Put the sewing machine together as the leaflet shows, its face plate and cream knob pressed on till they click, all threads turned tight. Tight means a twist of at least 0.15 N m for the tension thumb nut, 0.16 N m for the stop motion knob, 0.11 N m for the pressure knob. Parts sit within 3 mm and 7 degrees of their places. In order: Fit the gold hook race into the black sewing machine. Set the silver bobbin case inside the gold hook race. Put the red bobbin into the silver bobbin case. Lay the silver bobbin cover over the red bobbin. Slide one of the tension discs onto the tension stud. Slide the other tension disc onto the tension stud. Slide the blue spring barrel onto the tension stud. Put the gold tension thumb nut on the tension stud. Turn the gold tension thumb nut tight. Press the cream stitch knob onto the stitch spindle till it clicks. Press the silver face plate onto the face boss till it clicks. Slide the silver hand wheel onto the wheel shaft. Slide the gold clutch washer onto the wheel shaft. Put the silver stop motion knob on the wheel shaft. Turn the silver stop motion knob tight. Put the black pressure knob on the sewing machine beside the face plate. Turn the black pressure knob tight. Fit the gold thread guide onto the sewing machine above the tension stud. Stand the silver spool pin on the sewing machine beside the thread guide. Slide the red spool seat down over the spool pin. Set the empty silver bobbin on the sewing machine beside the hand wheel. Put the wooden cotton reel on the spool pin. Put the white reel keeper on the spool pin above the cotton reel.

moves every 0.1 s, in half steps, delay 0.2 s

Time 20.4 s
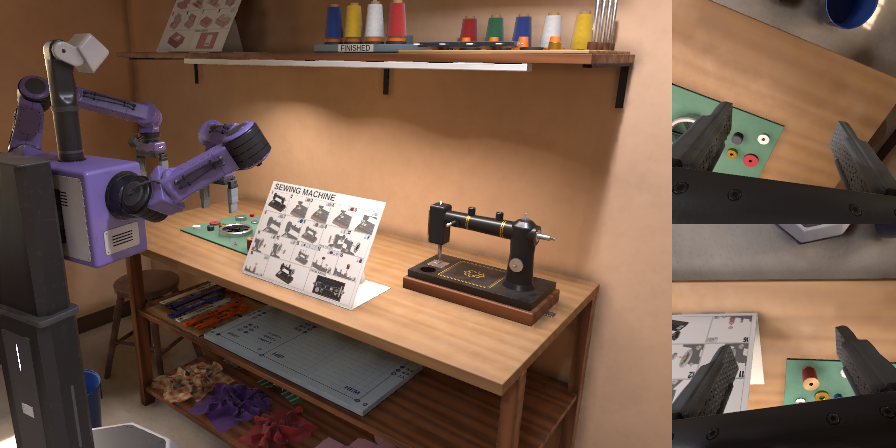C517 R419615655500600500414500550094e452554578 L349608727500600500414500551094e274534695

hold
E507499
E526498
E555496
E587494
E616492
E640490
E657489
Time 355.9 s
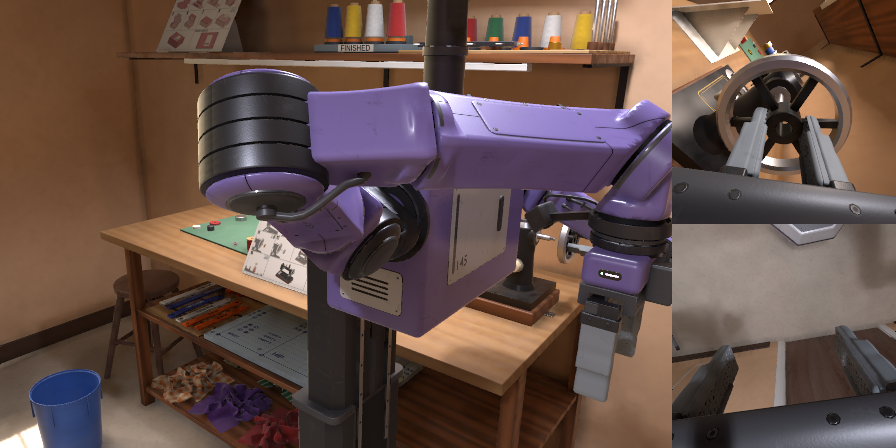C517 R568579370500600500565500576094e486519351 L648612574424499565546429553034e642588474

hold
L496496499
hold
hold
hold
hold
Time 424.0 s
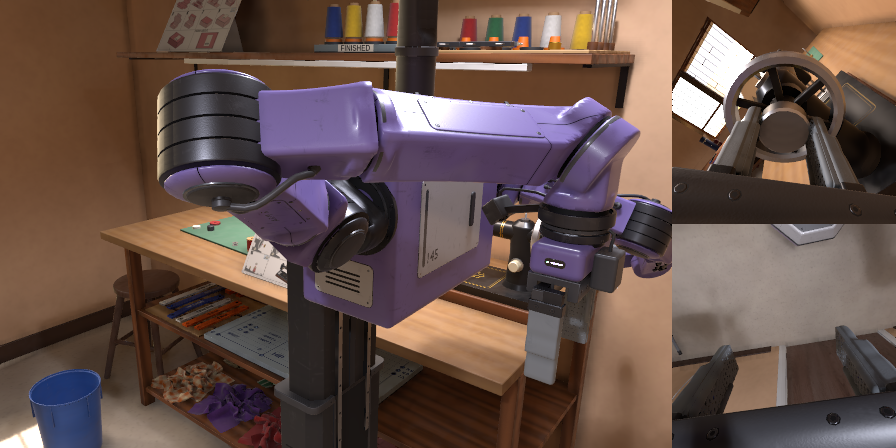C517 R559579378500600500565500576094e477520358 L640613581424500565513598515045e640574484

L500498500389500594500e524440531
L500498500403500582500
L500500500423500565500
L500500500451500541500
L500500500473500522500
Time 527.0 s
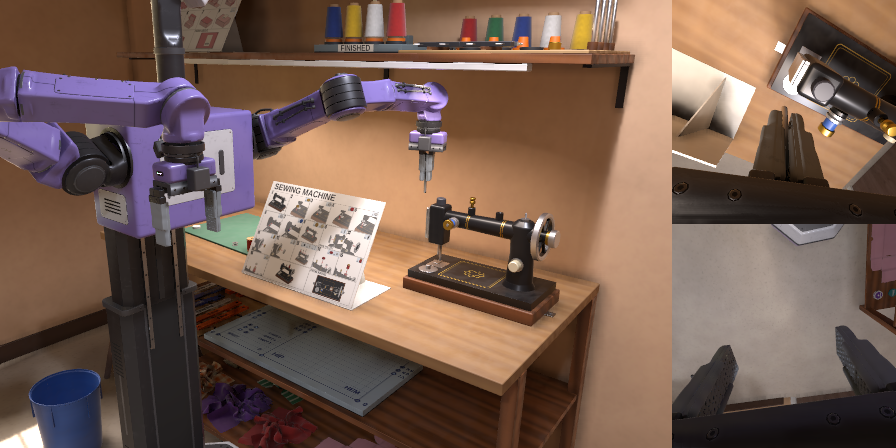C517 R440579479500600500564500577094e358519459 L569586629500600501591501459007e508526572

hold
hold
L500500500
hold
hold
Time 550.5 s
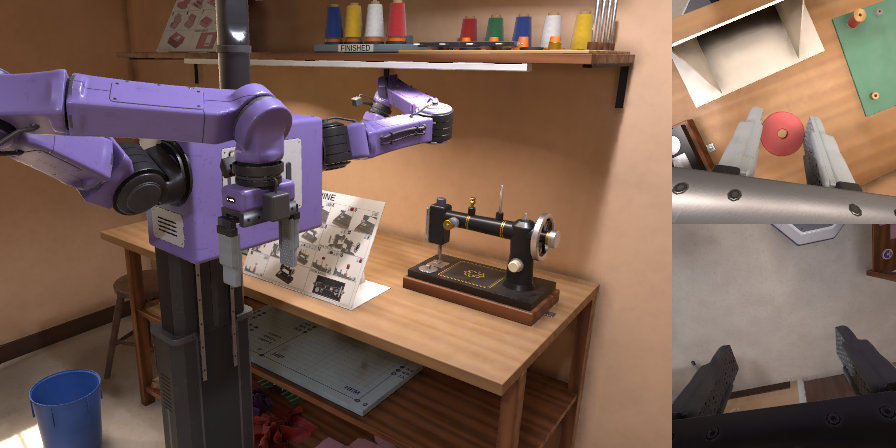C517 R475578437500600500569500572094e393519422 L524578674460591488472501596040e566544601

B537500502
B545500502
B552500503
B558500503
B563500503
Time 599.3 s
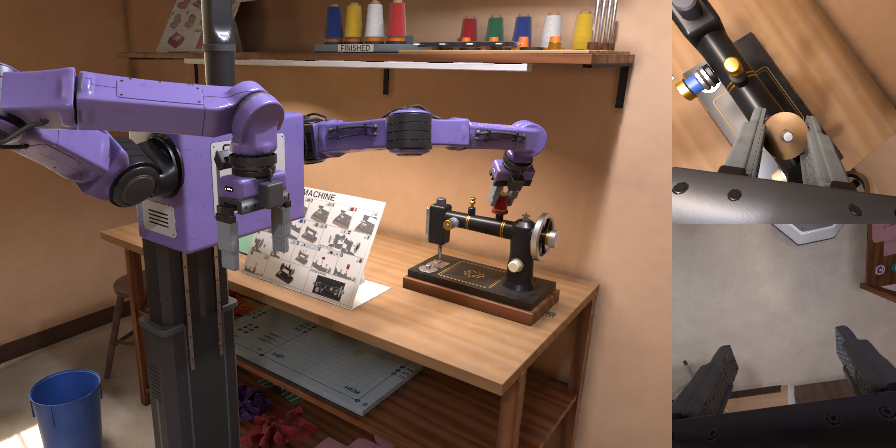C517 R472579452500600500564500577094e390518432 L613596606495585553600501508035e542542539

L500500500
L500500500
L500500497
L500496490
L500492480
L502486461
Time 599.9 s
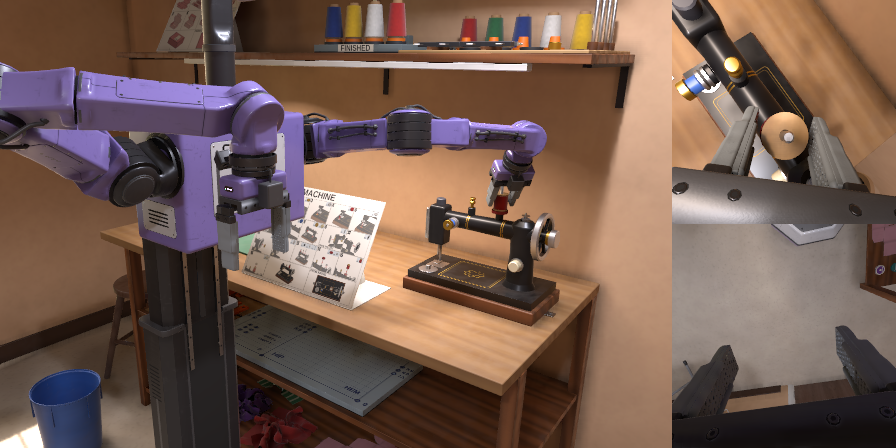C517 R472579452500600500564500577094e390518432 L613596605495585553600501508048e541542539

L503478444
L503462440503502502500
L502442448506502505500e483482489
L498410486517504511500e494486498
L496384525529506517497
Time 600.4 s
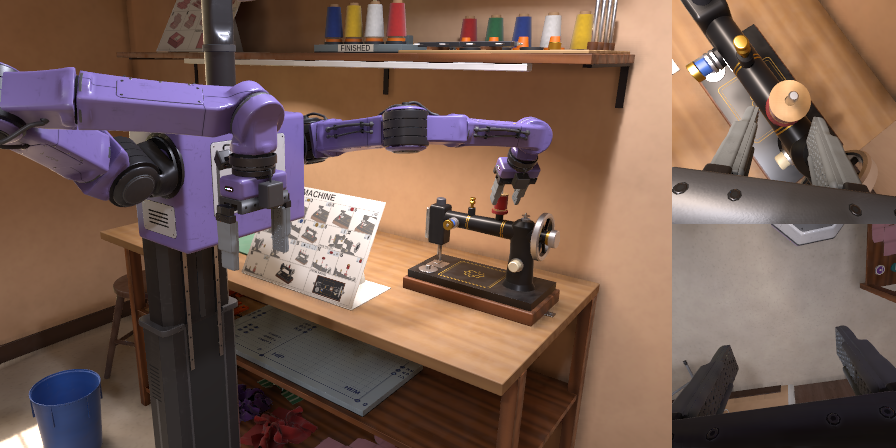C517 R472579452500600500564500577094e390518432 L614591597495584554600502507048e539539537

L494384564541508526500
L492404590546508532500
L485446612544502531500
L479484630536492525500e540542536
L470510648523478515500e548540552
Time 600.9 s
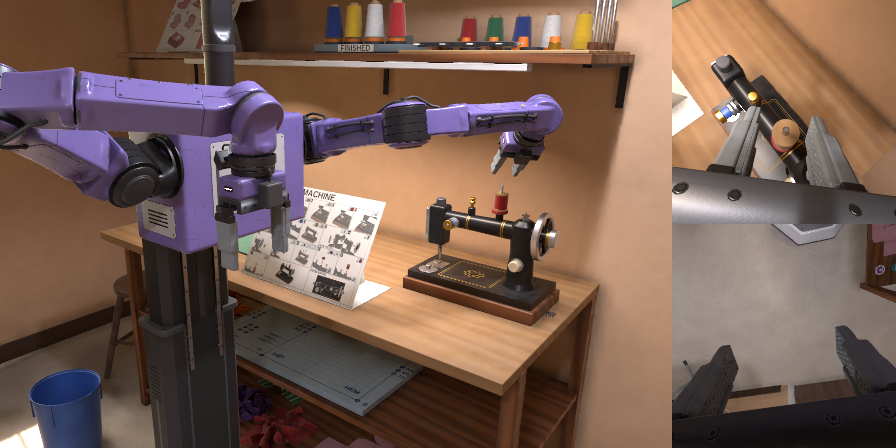C517 R472579452500600500564500577094e390519432 L612572609484565574598518506045e541539540

L460520661510466503500e556528571
L447524668501458496500e555516583
L437524668497454490500
L428528664496454489500
L420530658494454488500e543500601
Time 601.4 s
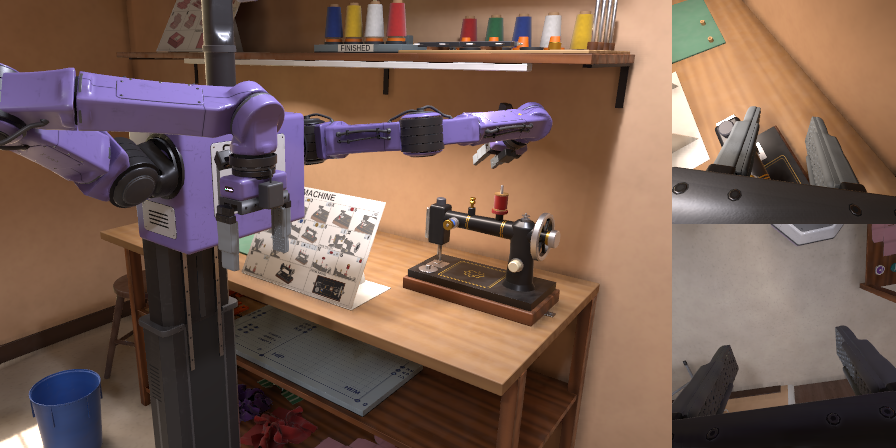C517 R472579452500600500564500577094e390519432 L605575637467560573594519527045e552544553

L412536652494454488500e538500605
L404538648494452488500e530504606
L397542645495452486500e526502613
L387546640495452486500e520504616
L381550633495452486500e511504614
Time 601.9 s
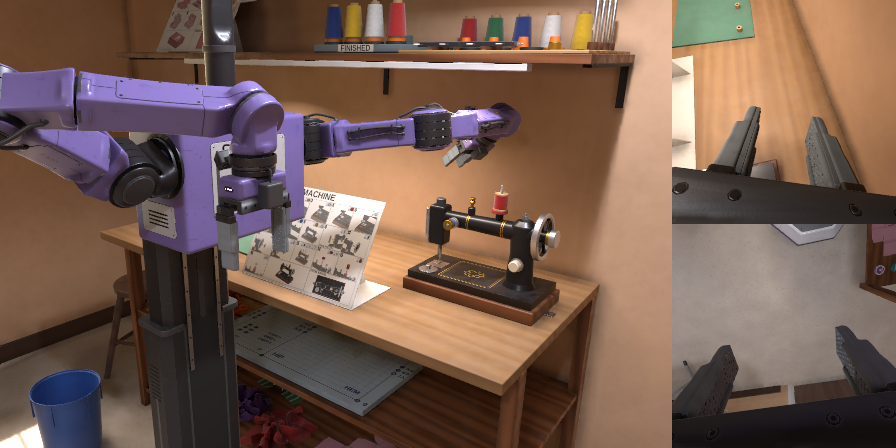C517 R472579452500600500564500577094e390519432 L588582667451566557582514555045e559544573

L372550624495452486500e505510615
L370552614495452486500
L366554606495452486500
L360556597495454486500
L355558591495454486500e476512610
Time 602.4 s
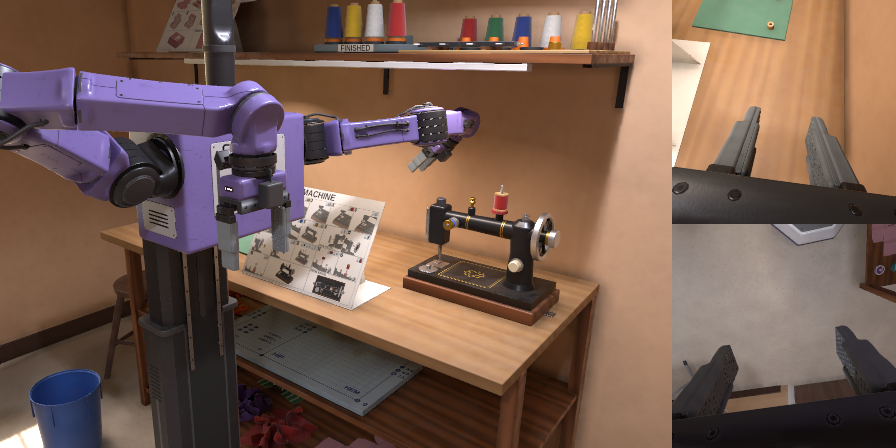C517 R472579452500600500564500577094e390519432 L564592691442573537561510578045e560545596

L348560583498452486500e470516608
L344562575498452486500e463518608
L341562567501452486500e458520604
L338562557501452486500
L338562547501452486500
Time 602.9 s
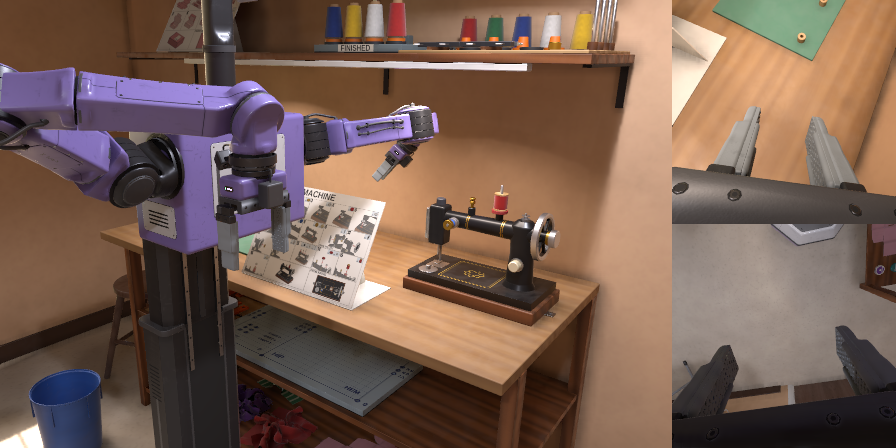C517 R472579452500600500564500577094e390519432 L532605709441579514531507595045e554547617

L337560539501452486500
L336560530503452487500
L332560522504452488500
L331562514504450488500
L327562506504450488500
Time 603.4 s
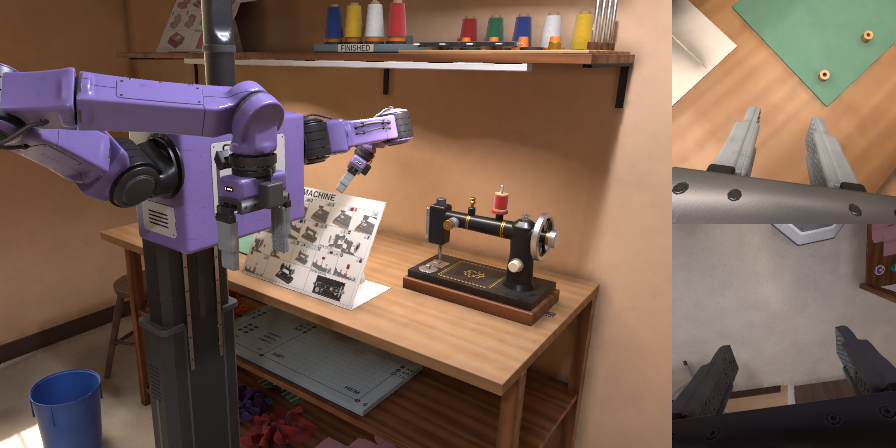C517 R472579452500600500564500577094e390519432 L500617716447585496499504600045e542551636

L327560496507450488500
L327558489509450489500
L331554481509452489500
L341550477507454490500
L369540477508462493500
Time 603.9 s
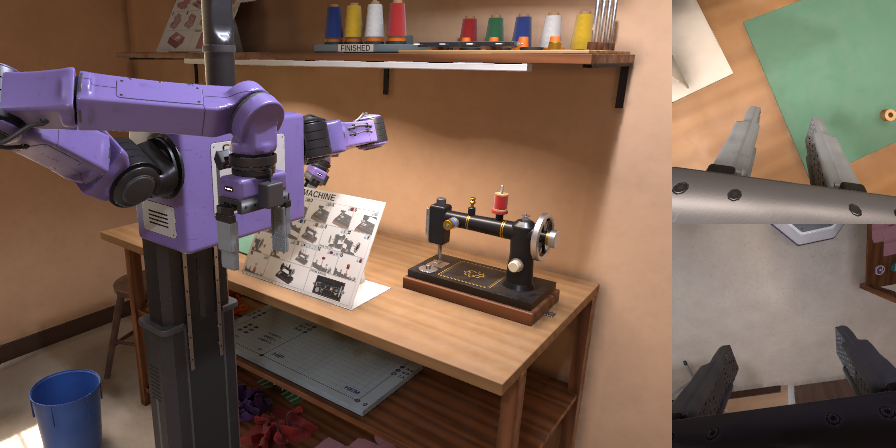C517 R472579452500600500564500577094e390519432 L470627715456588484469502595045e525557650

L403530481506472495500
L443518489
hold
hold
hold
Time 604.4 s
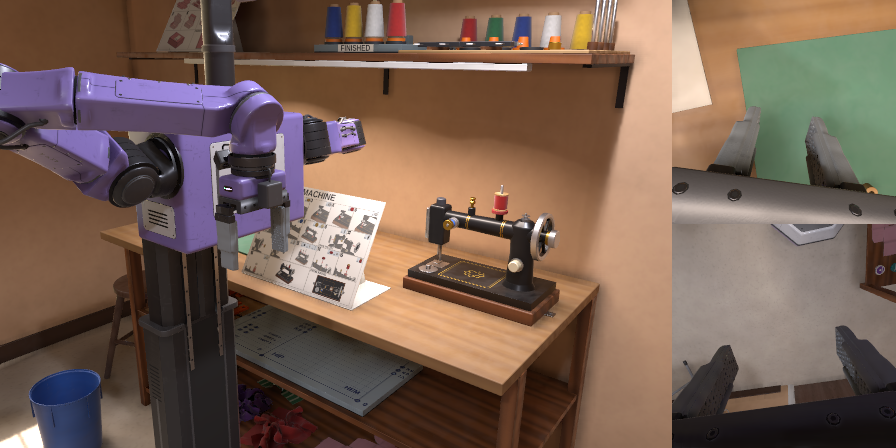C517 R472579452500600500564500577094e390519432 L451633712463591480452500588045e514560655

hold
hold
B497500500
B490500500
B479500500
B468500500
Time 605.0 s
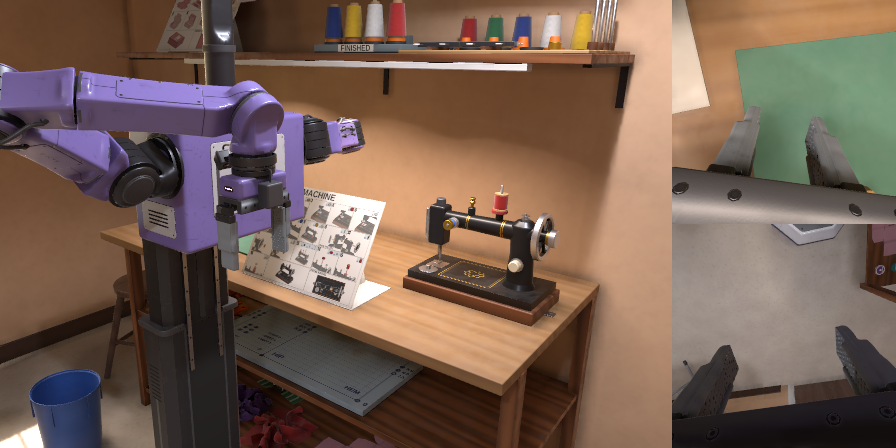C517 R471579452500600500564500577094e389519433 L451633713463591480452500588045e513560656

B457500500
B448500500
B441500501
B436500501
B432500501
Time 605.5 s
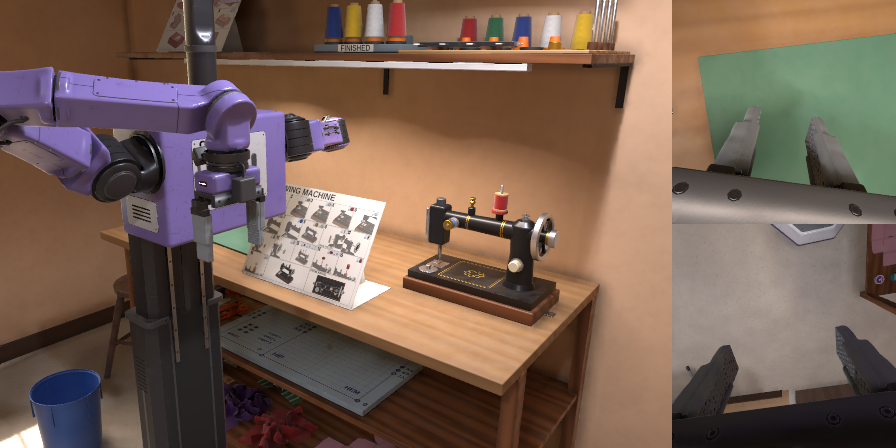C517 R453579467500600500564500577094e372519447 L433633728463591480452500588045e495560671

B430500500
B430500500
B432500500
B436500500
L501498498 B442500500
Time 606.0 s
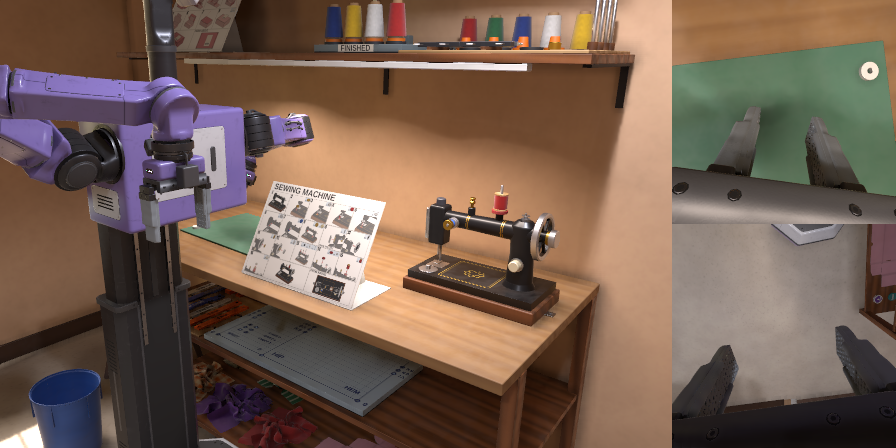C517 R428579488500600500564500577094e345519470 L407634749463591480452500588045e468560694

B450500500
B459500501
B469500501
B480500500
hold
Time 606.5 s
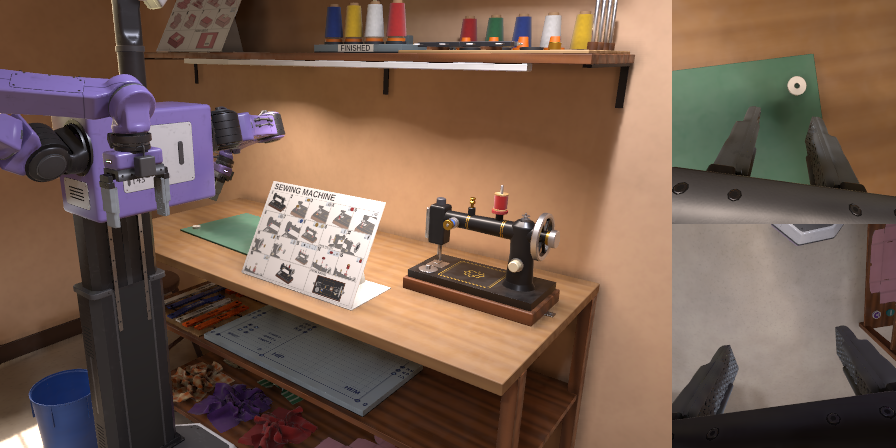C517 R407579507500600500564500577094e326519486 L385634767463591479452500588045e449560709

hold
hold
hold
hold
hold
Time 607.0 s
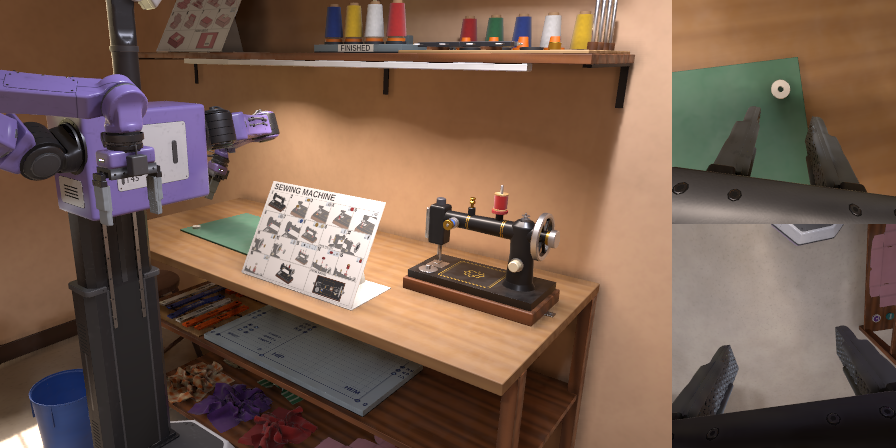C517 R406579507500600500564500577094e324519487 L385633767463591480452500588045e448560711

hold
hold
hold
L494510495
L486526492500498500500
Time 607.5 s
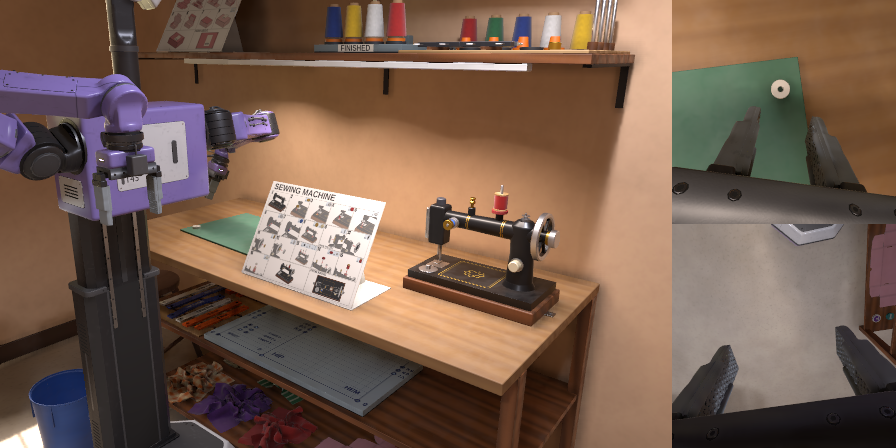C517 R406579507500600500564500577094e324519487 L385633768463591480452500588045e447560711

L475550483500496500500
L467570474500494500500
L460584470500494500500
L459588468
L462580474500496500500
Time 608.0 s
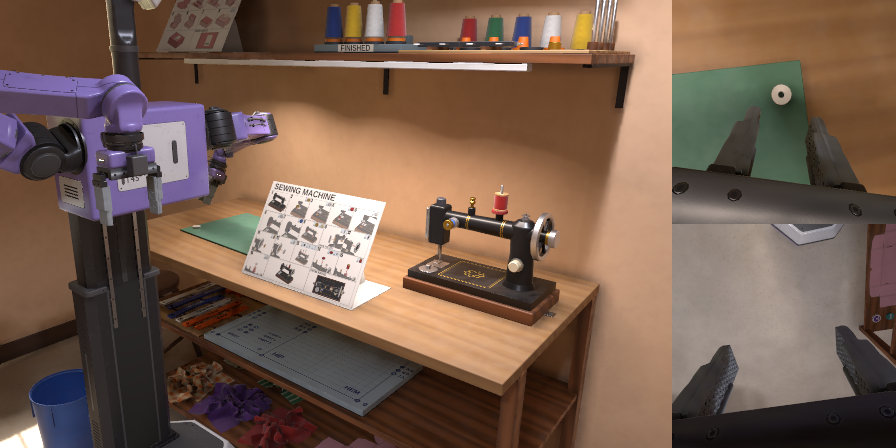C517 R406579507500600500564500577094e324519487 L381641765463591479450500587045e444563711

L469568478
L477552485
L483534489
L490520493
hold
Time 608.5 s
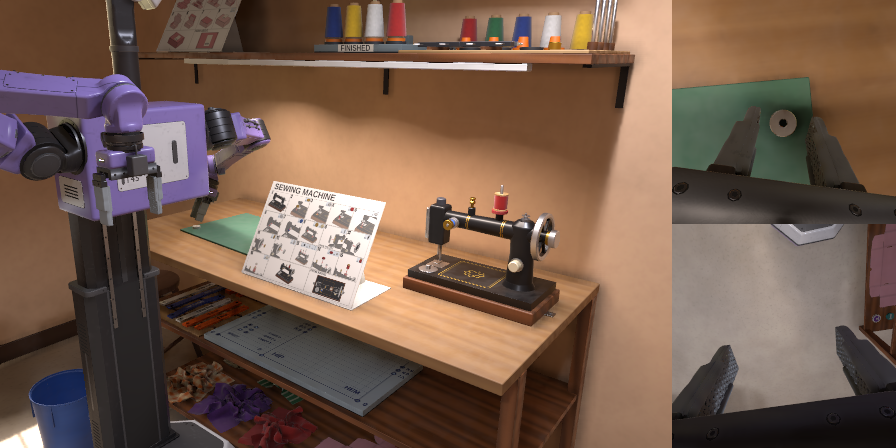C517 R406579507500600500564500577094e324519487 L374655761464591478448500586045e438567712

hold
hold
hold
L499506502
L499514502
L499520502502500501500
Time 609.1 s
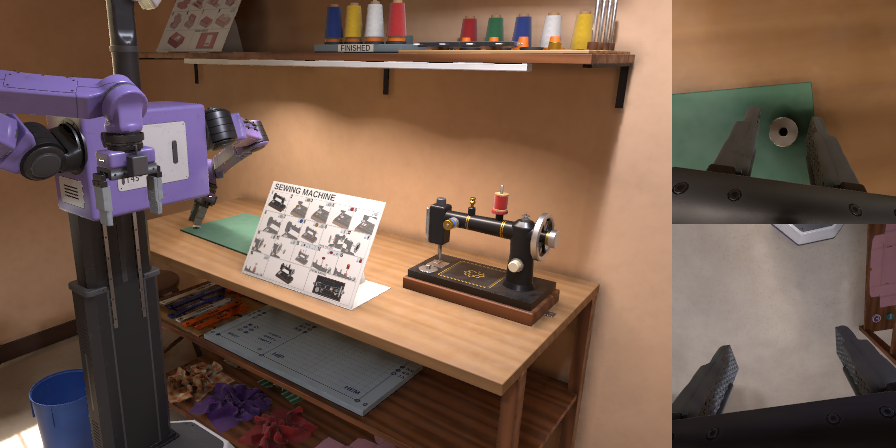C517 R406579507500600500564500577094e324519487 L373657760464591478448500586045e437568712

L499522502
L499516502
hold
hold
L500500500500500500460
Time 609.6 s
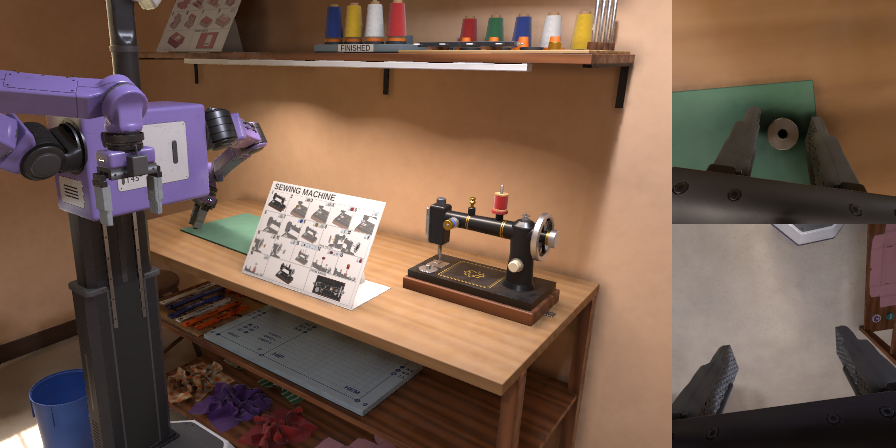C517 R406579507500600500564500577094e324519487 L373660760463591478448499586045e436570712

L500500500500500500460
L500500500500500500460
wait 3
L500492500
L500482500
L500462500
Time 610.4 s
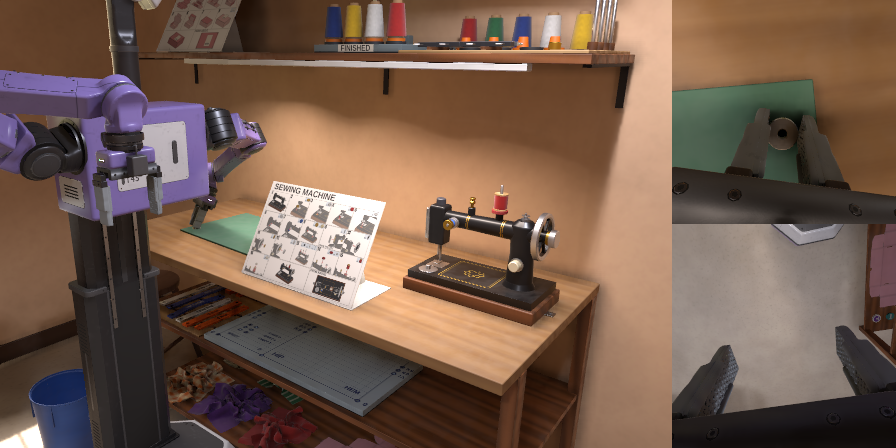C517 R406579507500600500564500577094e324519487 L373660760463591479448499586029e436570712

L504438501
L520412500500502500500e553466493
L539388502500504500500
L562368505498508499500
L581354507498510499500
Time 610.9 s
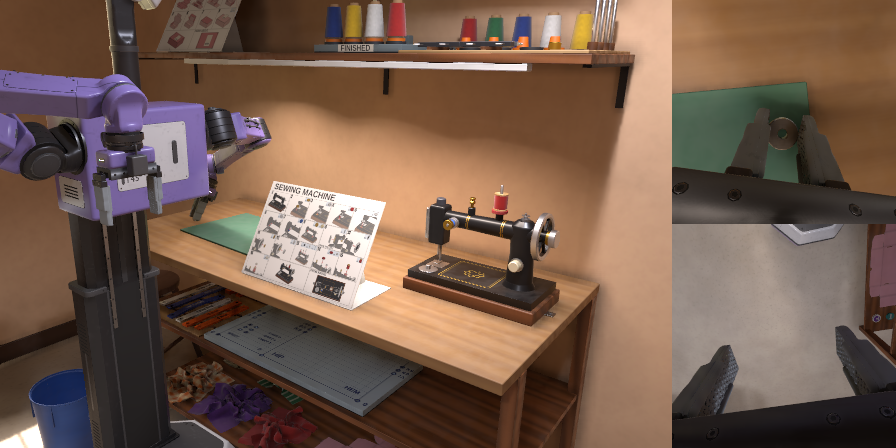C517 R406579507500600500564500577094e324519487 L375648761463591479449499586029e443564712

L592348508498512499500
L598346507498512499500
L600344508498512499500
L600344508497512500500
L600344508497512500500
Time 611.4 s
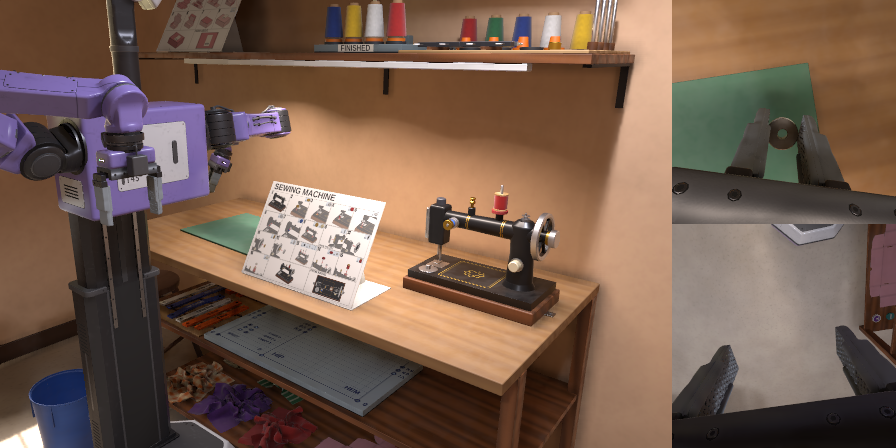C517 R406579507500600500564500577094e324519487 L392619762462591482456499590029e461555704

L600346508497512500500
L598348507500510500500
L594354506500510500500
L579378505500508500500
L558408504497508500500
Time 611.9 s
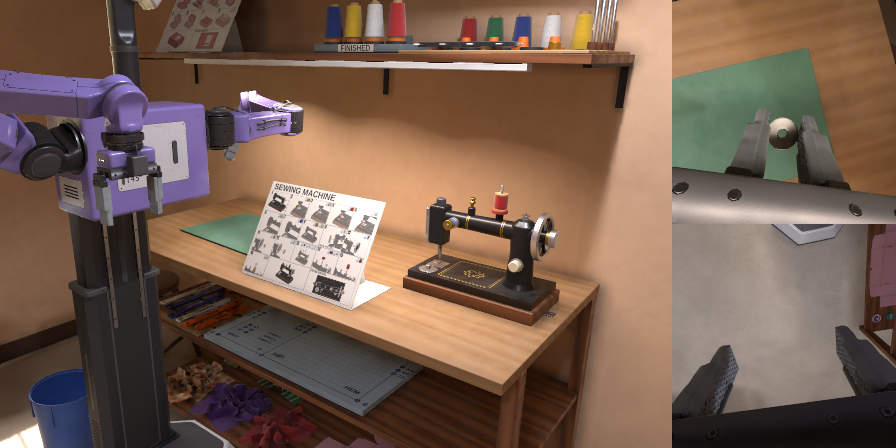C517 R406579507500600500564500577094e324519487 L411589764461591485463499593029e470553698

L535444504
L516472502
hold
hold
hold
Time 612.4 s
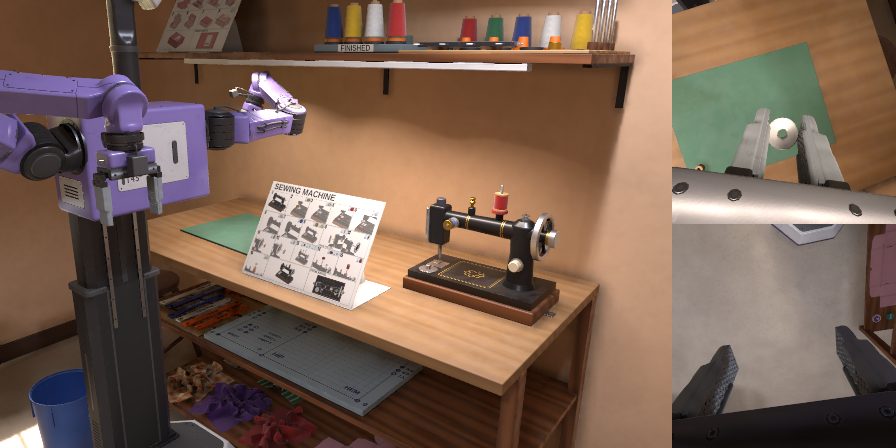C517 R406579507500600500564500577094e324519487 L419578765460591486466500594029e470552697

hold
B504500500
B512500501
B521500502
L506498495 B529500503
B538500504
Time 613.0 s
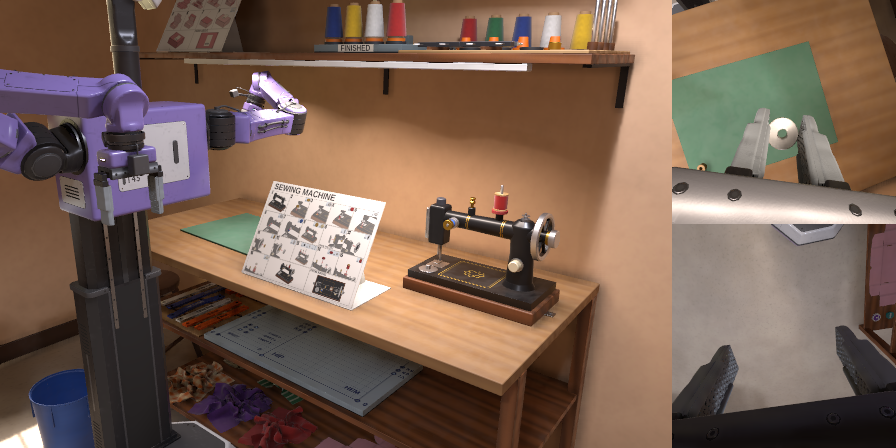C517 R410578504500600500564500577094e328519484 L422578762460591485466501594029e473552695

B546500504
B552500505
B557500505
B563500506
B568501507
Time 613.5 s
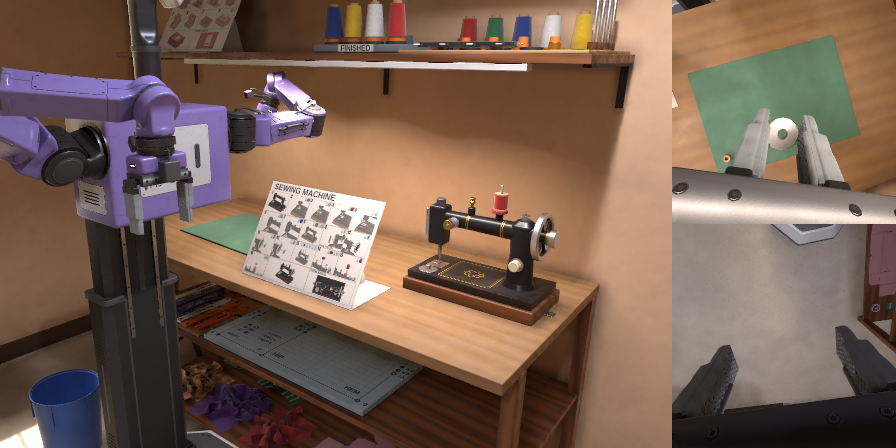C517 R429579490500600500563500578094e348519469 L438578747460591485465500593029e490552681

B571501507
B573501506
B574500504
B574500506
B573501507
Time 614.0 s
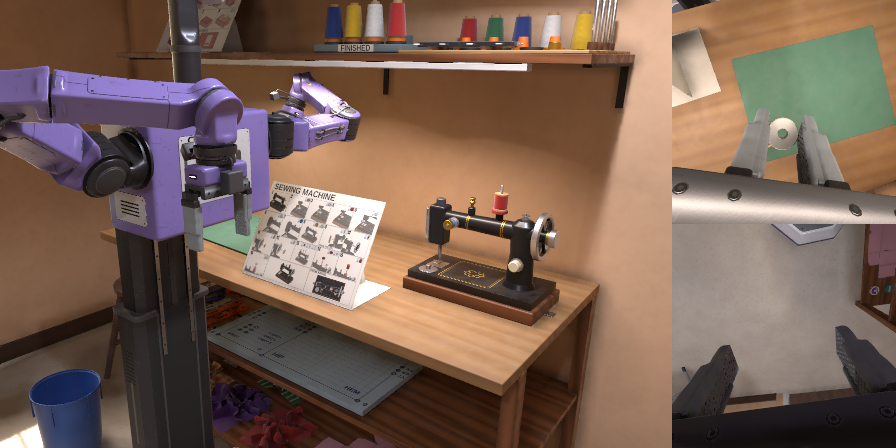C517 R460579468500600500561500579094e380519445 L463577726461590484462500593029e517552661

B571501508
B568501506
B564500504
B558500504
B552500504
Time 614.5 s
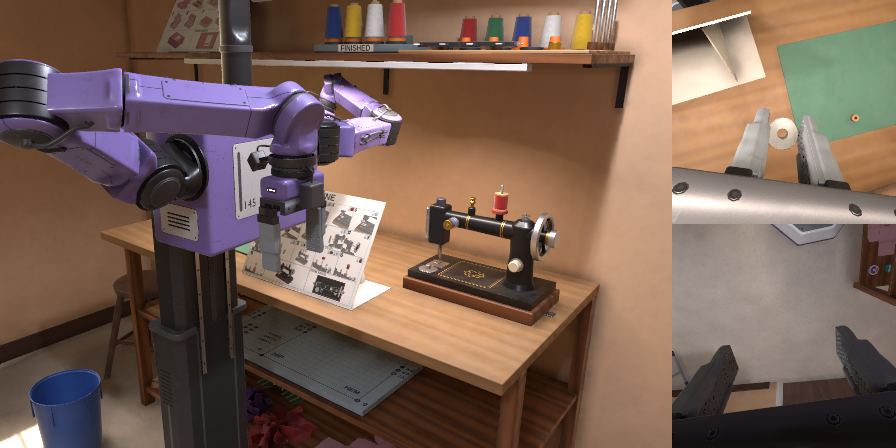C517 R494579446500600500559500581094e412519422 L491577703461590483460500592029e543552641

B546500505
B539500504
B530500503
B521500502
B513500502
